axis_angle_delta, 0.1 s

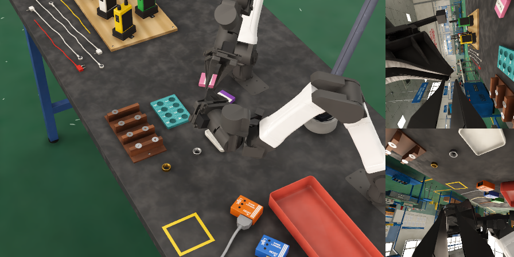R 301 -149 1034, 63 46 -62, -74 59 -32, 18. L 316 -130 1027, -12 -99 4, 32 -7 -94, 16. Camera 1095 893 2207, -40 -57 -71, -82 57 1

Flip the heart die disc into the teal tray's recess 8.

right position: -0.7 -2.0 -1.2; rotation: 0.37 0.30 -0.88 2.7; gripper: 1.7
left position: 0.0 0.0 0.0; gripper: 1.6
